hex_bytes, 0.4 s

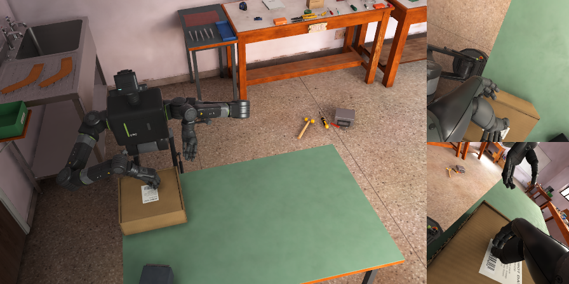R -415 1388 1206, 5 100 1, 98 -5 19, 4, tips 16 38 124, 21 56 125, 4 56 125, -13 57 121, -28 59 109. L -223 1285 1272, -24 57 -79, -16 -82 -55, 57, tips 15 -9 125, 21 -88 126, 4 -74 125, -13 -90 122, -27 -91 109. Base. Camera 1499, -6 68 73, 100 8 0

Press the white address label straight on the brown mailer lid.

80A8017CB800800800F368008008008008008008008008008008008008008008007FB8007FB800800800659800800800800800800800800800800800800800800800800800800
